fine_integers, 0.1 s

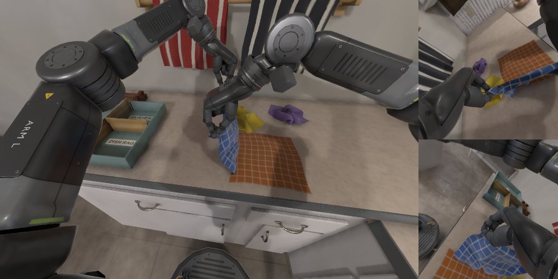R 378 24 188, 0 0 -100, 0 100 0, 0, tips 19 48 121, 26 57 126, 6 51 123, -10 43 56, -22 42 51. L 582 27 226, 0 0 -100, -17 99 0, 0, tips 11 -42 124, 17 -52 126, 6 -45 63, -10 -43 56, -22 -42 51. Base. Head 8 42. Camera 93 9 429, 71 10 -69, 14 -99 -1
37835,2434,18770,-23,-31384,-47,0,1869,4841,12100,2606,5686,12621,605,5051,12342,-991,4347,5574,-2175,4167,5107,58154,2717,22603,-2709,31293,47,0,1092,-4163,12392,1718,-5168,12561,636,-4484,6285,-1011,-4344,5565,-2170,-4152,5089,0,0,0,1390,7317

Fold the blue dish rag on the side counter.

37822,8108,16754,-25,-31405,-41,0,2124,7920,10074,1864,3292,11458,473,3515,11331,-1002,4375,5551,-2138,4167,5110,58101,8787,20467,-2026,31358,29,0,1752,-6328,11470,2038,-2876,11489,636,-4467,6306,-1026,-4375,5539,-2115,-4124,5117,0,21,-1,1396,7316
